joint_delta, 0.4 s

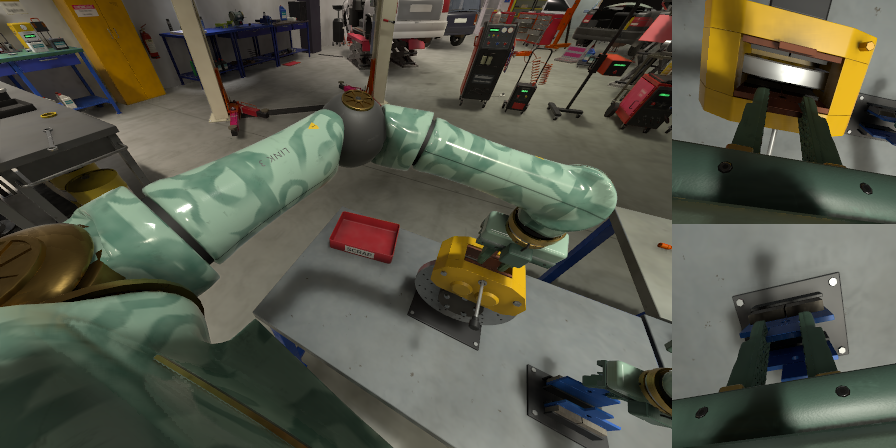R joints 76 51 -104 86 85 -57 51, 518 -329 118, 25 3 -97, 14 -99 0, 28. L joints 101 1 -104 75 113 -91 110, 522 -37 309, 24 4 -97, 13 -99 -1, 28. Torso joints 415. Base. Camera 110 49 694, 55 43 -71, 61 -79 0

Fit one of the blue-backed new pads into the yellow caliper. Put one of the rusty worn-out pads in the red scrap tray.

R602552501595576396538473 L583514533512588436511472 T502 B500500500
